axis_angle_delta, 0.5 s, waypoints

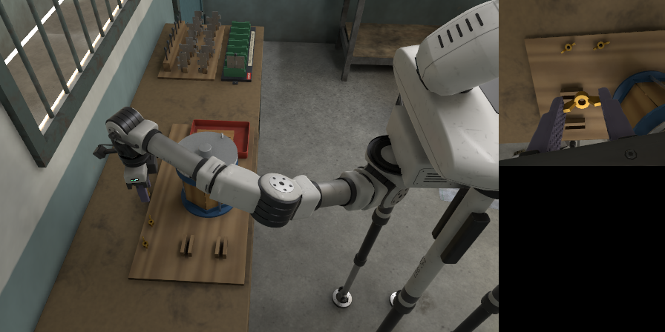R 858 20 1052, 0 0 -100, 13 -99 0, 39. Camera 585 653 1829, 0 -68 -73, -100 -2 1

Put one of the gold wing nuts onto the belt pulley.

position: -4.1 -12.0 4.1; rotation: -0.01 -0.03 -1.00 8.8; gripper: 0.0
